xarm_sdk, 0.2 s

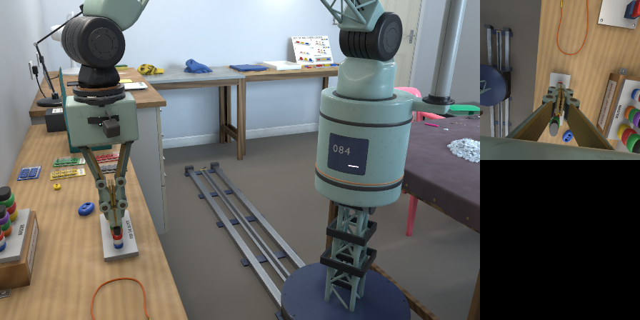R 848 -226 88, -1 -1 -100, 82 -57 0, 0. Base. Camera 1313 403 485, -77 -53 -35, -57 82 0
arm.set_servo_cartesian([848.4, -226.3, 87.7, -179.8, 0.6, 55.1])
arm.set_gripper_position(0)
base.move(0.0, 0.0, 0.0)

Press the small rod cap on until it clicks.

arm.set_servo_cartesian([848.4, -226.3, 74.7, -180.1, 0.0, 55.1])
base.move(0.0, -0.1, 0.0)
